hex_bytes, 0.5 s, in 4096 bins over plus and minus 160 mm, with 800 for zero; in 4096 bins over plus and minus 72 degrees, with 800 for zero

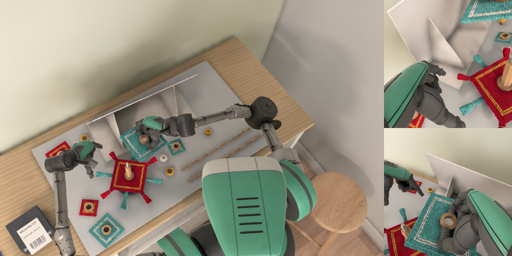R -72 1247 618, -34 90 -26, -60 0 80, 18, tips 17 24 107, 17 68 108, 6 45 63, -10 43 56, -22 42 51. L -242 1339 575, 25 97 -4, -16 0 -99, 72, tips 15 12 123, 15 -106 124, 6 -44 75, -10 -40 66, -21 -39 59. Base. Camera 2261, 7 88 47, 100 -8 0

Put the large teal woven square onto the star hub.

B666C29C5800800800F987F77BF81A7F383F824800800800800800800800800800800800800800800800415800800800800800800800800800800800800800800800800800800
